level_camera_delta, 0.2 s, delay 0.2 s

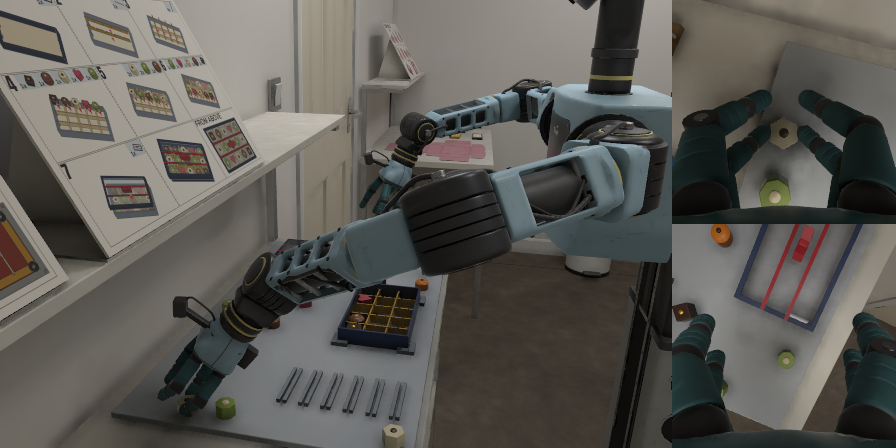R 100 419 1326, -41 91 -8, -20 0 98, 112, tips 19 -66 131, 19 66 131, -19 66 131, -19 -66 131. L -223 500 723, -64 76 -3, -4 0 100, 21, tips 19 20 130, 19 -18 130, -19 -20 131, -19 20 130. Base. Camera 1364, 0 32 95, 100 -1 0

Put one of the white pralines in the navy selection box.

R500500500t500500500i500500500m500500500r500500500 L499490500500500500479t500485495i500521491m500526488r500474489 B500500500
